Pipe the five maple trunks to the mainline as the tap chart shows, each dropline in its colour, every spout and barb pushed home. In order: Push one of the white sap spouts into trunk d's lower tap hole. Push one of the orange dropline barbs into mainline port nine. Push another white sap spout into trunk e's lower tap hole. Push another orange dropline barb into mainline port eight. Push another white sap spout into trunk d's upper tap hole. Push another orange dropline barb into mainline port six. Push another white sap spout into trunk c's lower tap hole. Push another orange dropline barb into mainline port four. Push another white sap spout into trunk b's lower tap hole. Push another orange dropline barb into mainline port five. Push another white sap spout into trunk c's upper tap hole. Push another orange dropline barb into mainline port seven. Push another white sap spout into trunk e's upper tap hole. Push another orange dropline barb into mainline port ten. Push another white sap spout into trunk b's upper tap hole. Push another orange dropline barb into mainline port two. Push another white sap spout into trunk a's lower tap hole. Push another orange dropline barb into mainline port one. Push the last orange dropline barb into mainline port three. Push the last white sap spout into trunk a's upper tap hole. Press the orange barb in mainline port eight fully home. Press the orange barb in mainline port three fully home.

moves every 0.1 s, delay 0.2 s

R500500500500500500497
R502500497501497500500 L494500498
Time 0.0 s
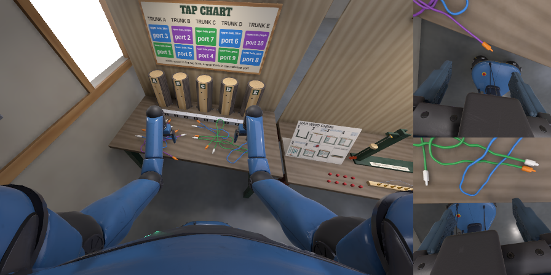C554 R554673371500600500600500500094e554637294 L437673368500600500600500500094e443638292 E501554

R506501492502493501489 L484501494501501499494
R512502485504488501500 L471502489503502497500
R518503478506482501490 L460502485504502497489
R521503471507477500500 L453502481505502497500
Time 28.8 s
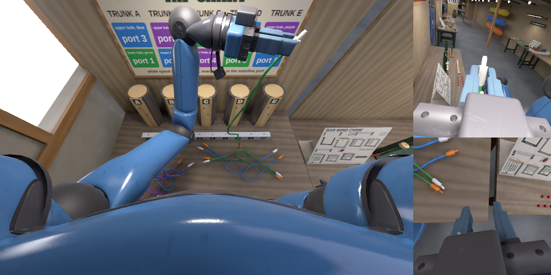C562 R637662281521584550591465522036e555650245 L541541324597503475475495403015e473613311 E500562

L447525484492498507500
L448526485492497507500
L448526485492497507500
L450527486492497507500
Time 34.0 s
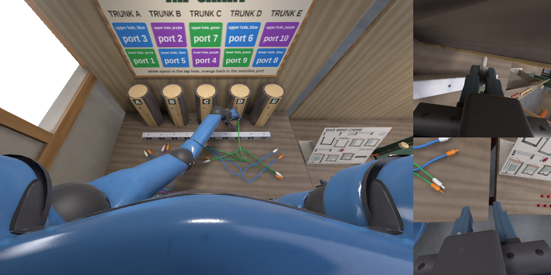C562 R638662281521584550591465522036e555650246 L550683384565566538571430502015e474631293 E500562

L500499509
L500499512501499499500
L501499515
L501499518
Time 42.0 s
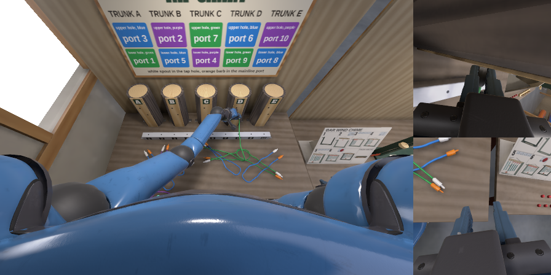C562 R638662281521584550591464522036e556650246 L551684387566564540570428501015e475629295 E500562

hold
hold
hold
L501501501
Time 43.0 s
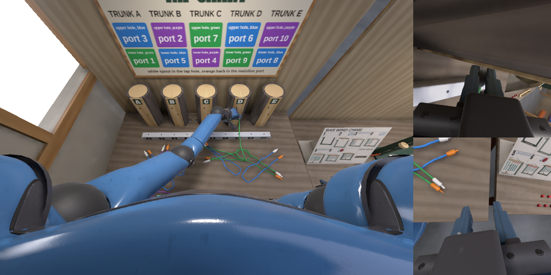C562 R638662281521584550591464522036e556650246 L551684387566564540570428501015e475629295 E500562

hold
hold
hold
hold
L500500499
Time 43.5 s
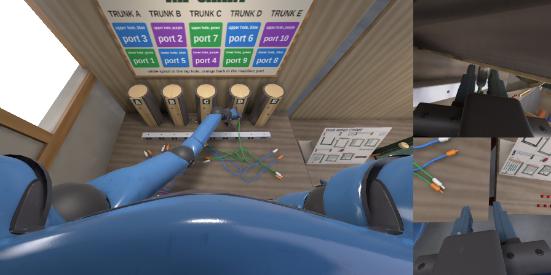C562 R638662281521584550591465522036e555650246 L551684386566564540570428501026e475629295 E500562

L500500498
L500500492501498501500
L500499486503496501500
L501500483504495500500
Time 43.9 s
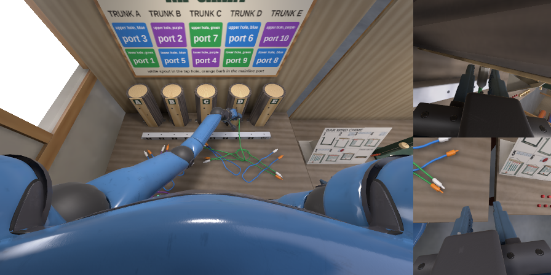C562 R638662281521584550591465522036e555650245 L551684386565564540570428501026e475629294 E500562

L501500483505495500500
L501499484504496501500
L500499487503496500500
L500500493502498500500
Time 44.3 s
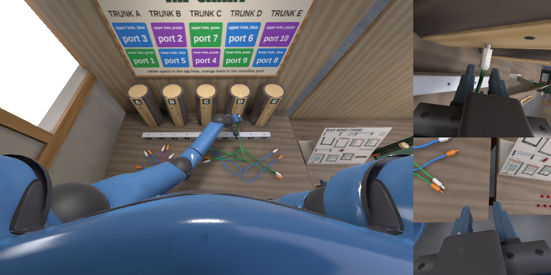C562 R638662281521584550591465522036e555650246 L551684379561562548571429502026e473636285 E500562

L500500498
hold
L500500500500500500483
hold
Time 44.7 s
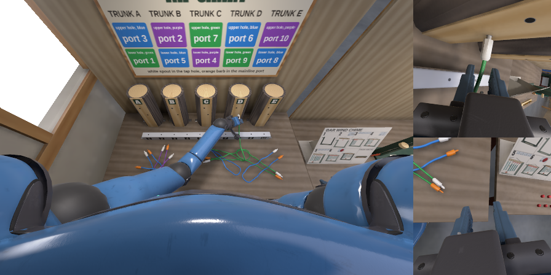C562 R638662281521584550591465522036e555650246 L552684376560561551571429502026e471639280 E500562

hold
hold
L500500500
L500500502
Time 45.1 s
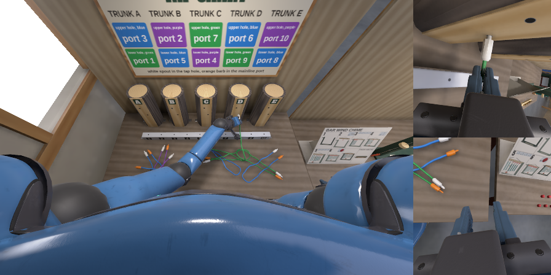C562 R638662281521584550591465522036e555650246 L551684376560561551571429502008e471639280 E500562

L500500505
L500500506
L500500506
L500499507
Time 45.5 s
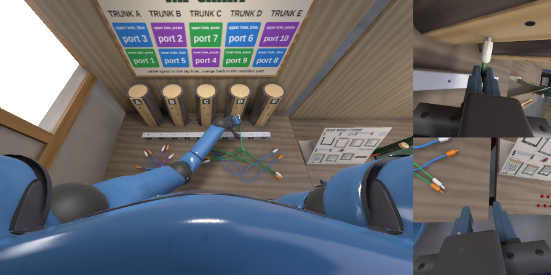C562 R638662281521584550591465522036e555650246 L552684377560562551571430502008e472638281 E500562

L499499507
L499499508
L500499510
L500499511
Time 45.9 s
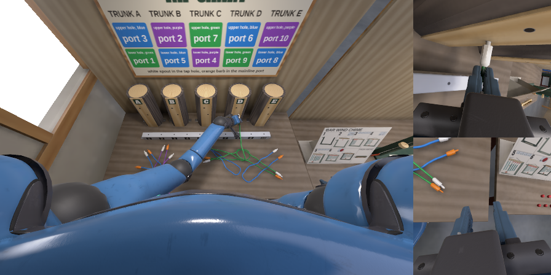C562 R638662281521584550591464522036e555650246 L551684379560562551571430502008e472637283 E500562

L499499513
L499499515
L500499514
L499499513
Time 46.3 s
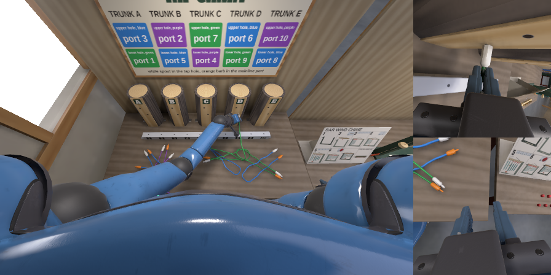C562 R638662282521584550591464522036e555651247 L551684381560562550571430502008e473636286 E500562

hold
L500499509
L500499506
L500499502
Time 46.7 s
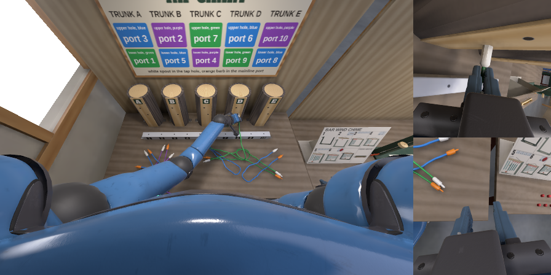C562 R638662282521584550591464522036e555651247 L551684382560562550571430502008e473636287 E500562

L500499499
L500500499
hold
hold
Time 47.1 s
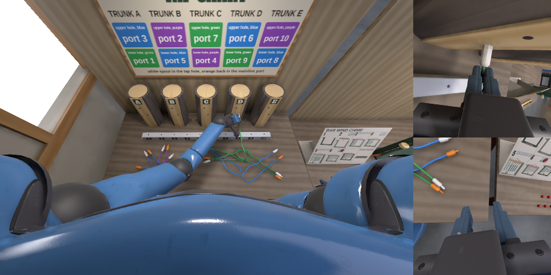C562 R638662281521584550591465522036e555650245 L552684379560562551571430502008e473637283 E500562

L500500499500499500522
hold
hold
hold
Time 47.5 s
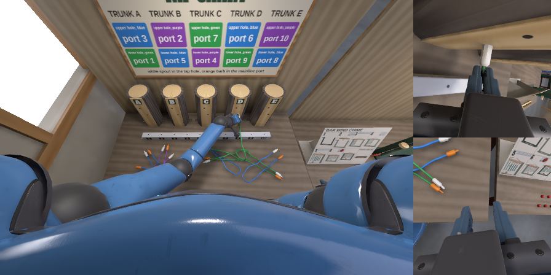C562 R638662281521584550591465522036e555650246 L552684380560561552571429502009e473637283 E500562

hold
hold
R496501504500499500500 L496496498500500500503
R489503511499497501500 L490490493
R479505519498494502500 L485485486500500500503
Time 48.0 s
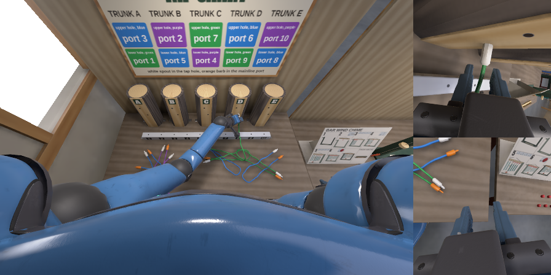C562 R638662281521584550591465522036e555650246 L552684379560562552571429502030e473637283 E500562

R470508527497491502500 L483482480
R464509532497490502500 L485485469
R460509534497489503500 L490491456500501500500
R460510534497488504500 L492497446500501502500
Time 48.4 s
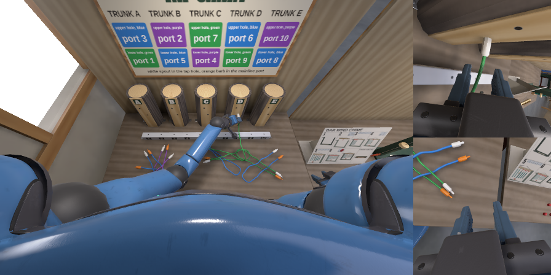C562 R629665289515586549589467531036e551650245 L546678374559562552571430502036e467642276 E500562

R463510535498489504500 L491502442500502505500
R463510535498489504500 L486506442501503507500
R459510534498489504500 L479508442501503510500
R453509530498489503500 L471507445501502512500
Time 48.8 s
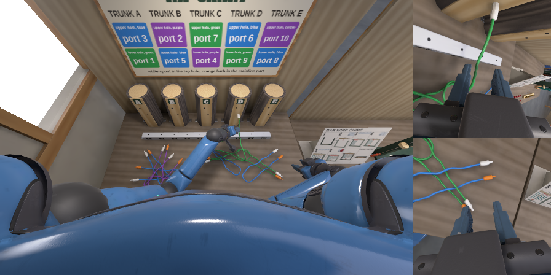C562 R612669304503589546584473547036e547650241 L542676352558564551574432501036e459648259 E500562

R448509525498489503500 L463504449501501513500
R448509523498489504500 L453500461502501514500
R450509523498489504500 L444496478503500515500
R451509524498489504500 L438495496502498515500
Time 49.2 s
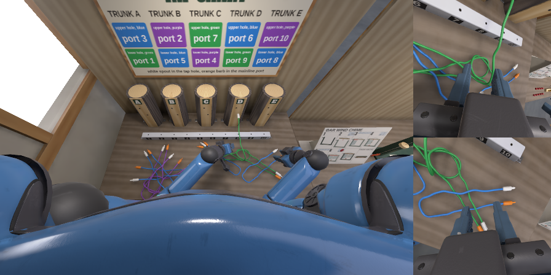C562 R591673317491590542576479561036e547650237 L529679327548572550584446498036e445650242 E500562

R452509524498489504500 L435496512501497514500
R452509522498489504500 L435497523501498514500
R451509521498490504500 L436498528501498513500
R449509520498490504500 L435498527500498511500
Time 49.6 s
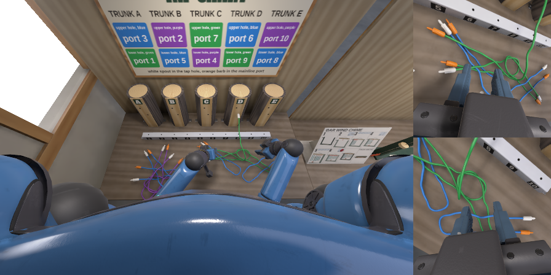C562 R570678327480591536566485574036e551650237 L503677324531579553594465498036e437649232 E500562

R449508518499489504500 L434498523499499510500
R448508516499489504500 L432497518499500510500
R448508515499490505500 L431497514499500509500
R448508513498490505500 L431497508499500508500
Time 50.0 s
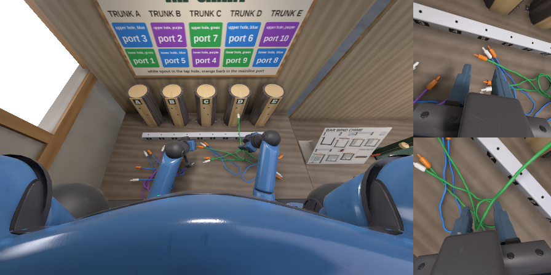C562 R550681334472591529555490583036e554650242 L478676333518582554598479500036e442649229 E500562

R448508512498489504500 L431496503499501508500
R447508510499489504500 L431496498499501508500
R447509508499489504500 L431496493499501508500
R448510507499490504500 L432495487499502508500
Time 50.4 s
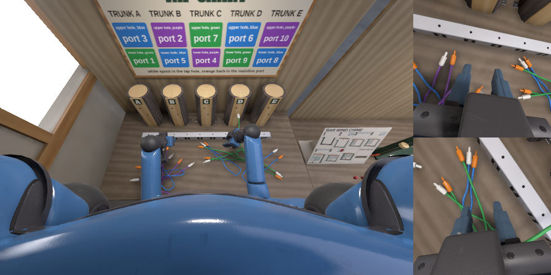C562 R524686340462590520540496592036e554650250 L444674337507585552600492499036e448650231 E500562

R450513507500491504500 L434494482499502508500
R458519506500492504500 L435494476499502508500
R471526506500494503500 L437493471499502508500
R482527506500496502500 L441493465499503508500
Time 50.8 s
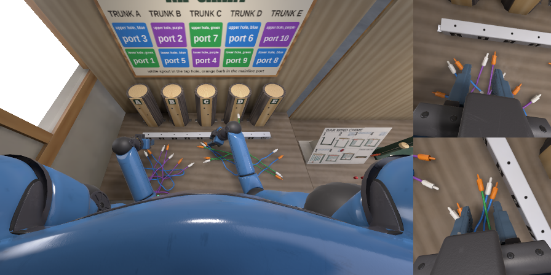C562 R501691343455588513526499597036e550649259 L415672331499586550600503496036e451650235 E500562

R490521505500498502500 L445493460500503508500
R496512503 L448492456500503508500
R499504501501500501500 L452491452499503509500
L456491448499503509500
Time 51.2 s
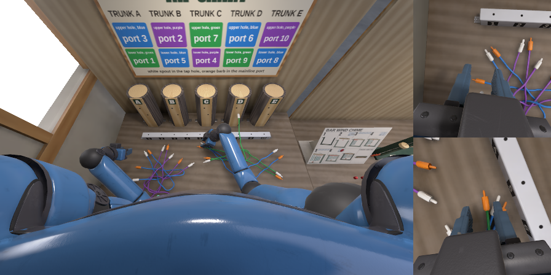C562 R492702345451587509519500598036e548648264 L390669315492586550599514492036e451650239 E500562

L459492446499504509500
L465492447499504509500
L474493452499503508500
L482495462498502507500
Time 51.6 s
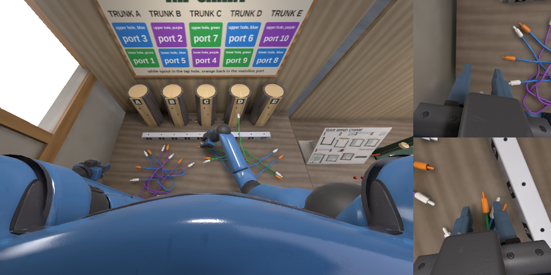C562 R491703345451586510519500598036e547648264 L371665293484585550596526486036e449650243 E500562

L488496475498501505500
L493497486
L496499494500500501500
hold
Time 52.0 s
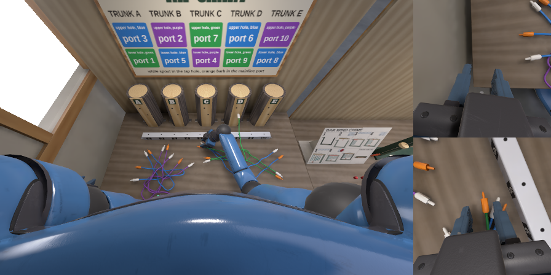C562 R491703345451586510519500598036e548648264 L363663276478584550592535483036e447650244 E500562

hold
hold
R493502505500500500486
R485504512500500500464
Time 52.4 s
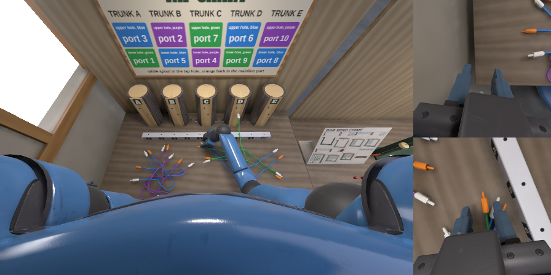C562 R491703345451586510519500598036e548648264 L362662275477584550592536482036e446650243 E500562

R478508517
R476512518 L500500501
R485518513500500499500
R495522505
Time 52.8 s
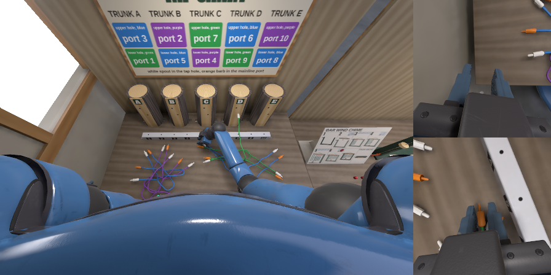C562 R484706351451586509519500598013e544646270 L362662275477584550592536483036e446650244 E500562

R500522500500500500500
R501518499
R501513497
R500508495
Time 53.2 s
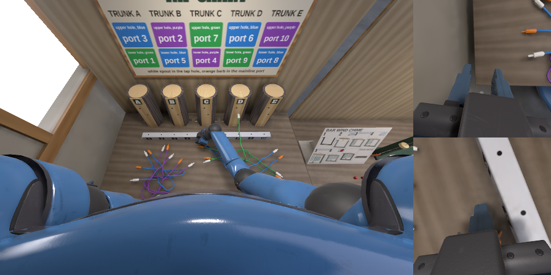C562 R481715353451587509518500598000e541644276 L362662275477584550592535483036e446650243 E500562

R498504491
R497501488
R497499486
R497499485
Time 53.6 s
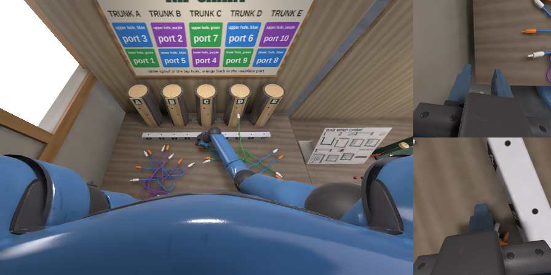C562 R481718350451587509519500598000e541644275 L362662275477584550592536483036e446650243 E500562

R498494488
R499488491500500500510
R503480494500499500509
R509476495500500500527
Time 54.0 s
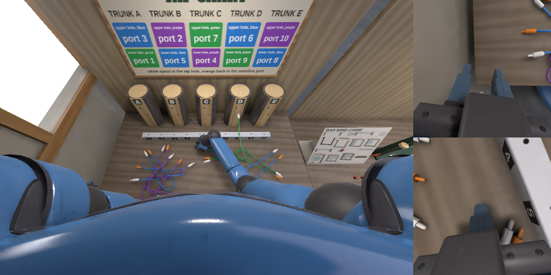C562 R480716345451587509519500598000e542646270 L362662275477584550592536483036e446650244 E500562

R517477493
R522481489499500500530
R520486489
R514490493
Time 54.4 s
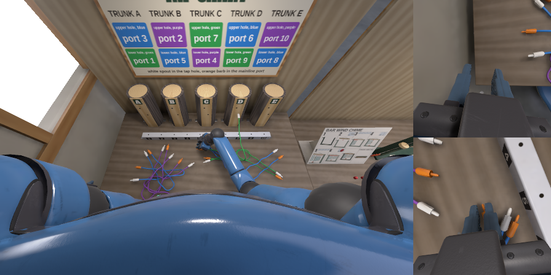C562 R486707341451587510519500598019e546648264 L362662275477584550592535482036e446650243 E500562

R507495497
R502499499
hold
hold
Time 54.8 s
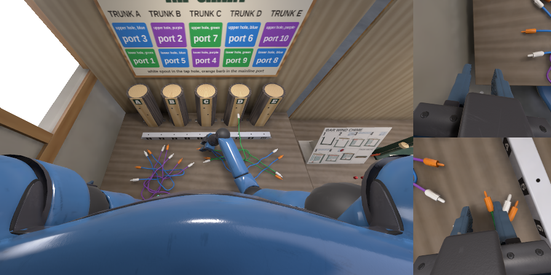C562 R490703339451587509519500598036e549649260 L362662275477584550592536483036e446650244 E500562

R499506502500496500497
R498513504501492500492
R497518506501489499500
R496522506500488499500
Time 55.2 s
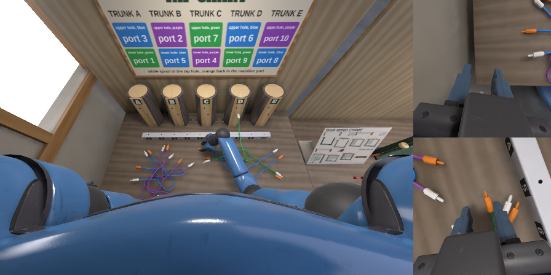C562 R490705339451587507514500599036e548649260 L362662275477584550592536483036e446650244 E500562

R497521504500492499500
R499518502
R500514500500499500500
R500510500500500500472
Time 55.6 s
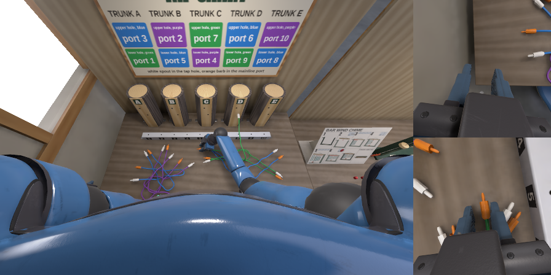C562 R489714341452588500501500600028e546647267 L362662275477584549592536482036e446650243 E500562

R500505502
R500502503
hold
hold
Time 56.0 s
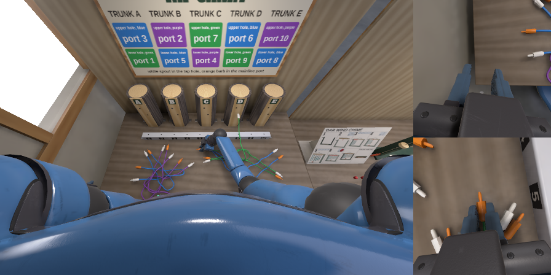C562 R489718342451587500500500600015e545647270 L362662275477584550592536483036e446650244 E500562

hold
R500491501
R500480500500501500500
R500472500498506500500
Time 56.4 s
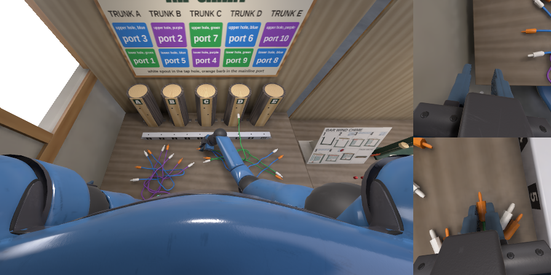C562 R489717342451587500500500600015e545647270 L362662275477584550592536483036e446650244 E500562

R501469500496513501500
R504469498494520502500
R508473495492524503500
R514481492491525504500
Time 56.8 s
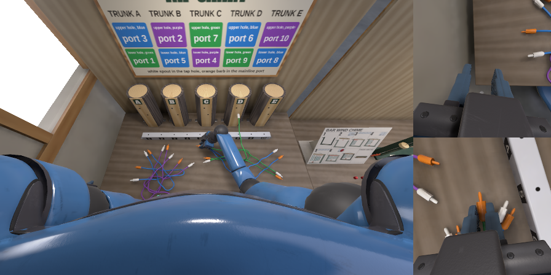C562 R489705342451587504515504599015e546648266 L362662275477584550592535483036e446650243 E500562

R520488489491526505500
R524493486491526505500
R526496484491525505500
R527497484491525506500
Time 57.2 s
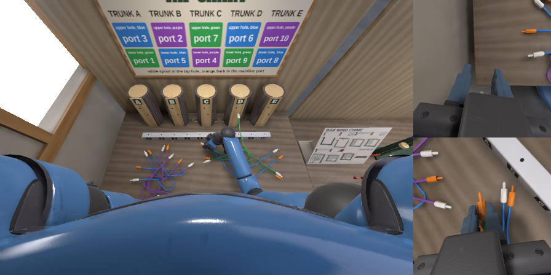C562 R496697338449585512551518584015e550650257 L362662275477584550592535482036e446650243 E500562

R527497484490525507500
R527498484490525507500
R527498484491525507500
R527498484491524508500
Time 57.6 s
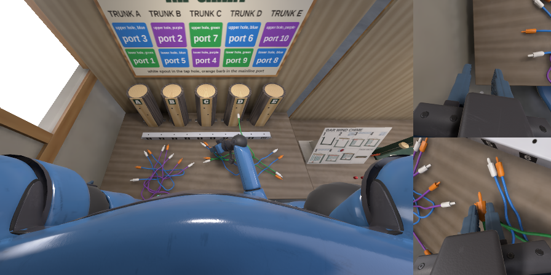C562 R509696332447583520575535556015e555650244 L362662275477584550592536483036e446650244 E500562

R527498485490524509500
R526497487490524509500
R526497489490524509500
R527497492490523510500
